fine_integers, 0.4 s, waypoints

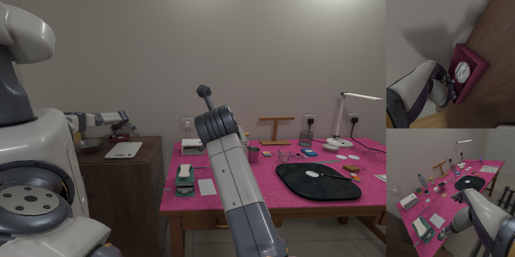R 508 -66 305, 10 74 -67, 99 -11 2, 96, tips 15 -12 123, 21 106 124, 4 106 125, -13 107 122, -28 104 102. L 330 888 70, -54 26 -80, -43 -90 0, 0, tips 17 -35 106, 19 -56 108, 7 -44 68, -10 -42 60, -21 -41 54. Base. Camera 167 -474 533, 50 81 -32, 85 -53 -3
50793,-6579,30511,-18357,-16482,-8346,9600,1494,-1202,12307,2112,10565,12424,394,10633,12532,-1255,10668,12163,-2815,10436,10223,33001,88802,7037,-27850,6274,9277,19,1747,-3481,10609,1862,-5587,10755,677,-4414,6774,-980,-4176,5963,-2111,-4050,5391,0,0,0

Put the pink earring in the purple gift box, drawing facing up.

50779,-6584,30509,-18355,-16478,-8344,9600,1492,-1200,12307,2112,10562,12425,393,10631,12533,-1256,10666,12164,-2815,10434,10224,32996,88802,7060,-27846,6271,9277,615,1761,-3065,10616,1812,-6083,10762,676,-4418,6886,-984,-4126,6063,-2120,-4053,5360,11,-7,-1
